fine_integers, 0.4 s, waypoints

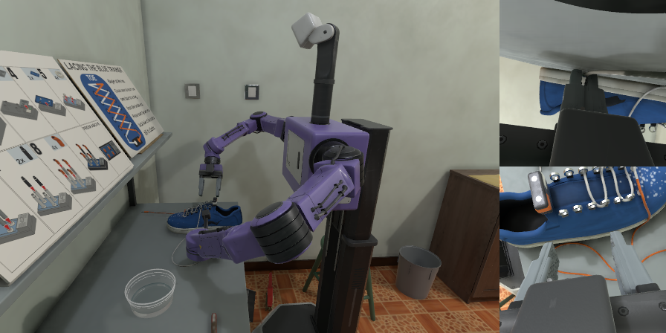R 432 -163 111, 9 61 -79, 99 -15 0, 60. L 398 47 18, -20 -83 -52, 97 -24 0, 4. Base. Camera 379 862 567, -11 -94 -31, -99 10 2
43209,-16284,11096,-19864,-17188,-6881,5950,39804,4699,1823,18235,14254,-10175,445,0,0,0

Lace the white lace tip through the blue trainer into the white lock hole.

43240,-16261,11121,-19866,-17189,-6874,5950,39889,4623,3575,18279,14291,-10136,0,0,1,-13
